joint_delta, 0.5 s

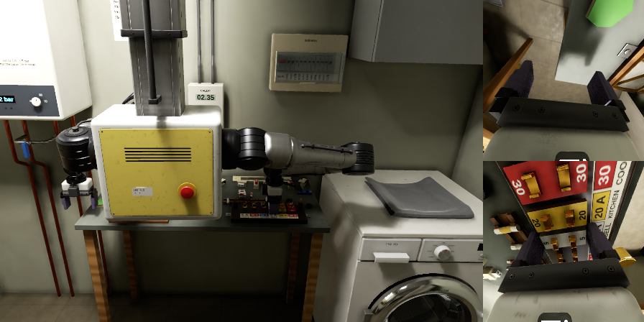R joints 50 77 -80 128 -116 73 -34, 332 -362 34, -1 0 -100, -100 4 1, 76. L joints 100 -17 133 128 -71 -53 -114, 327 394 55, 0 0 -100, 0 -100 0, 94. Torso joints 409. Base. Camera -829 -147 698, 93 -7 -37, -6 -100 2

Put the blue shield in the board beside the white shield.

R539522531480565528336503 B500500500
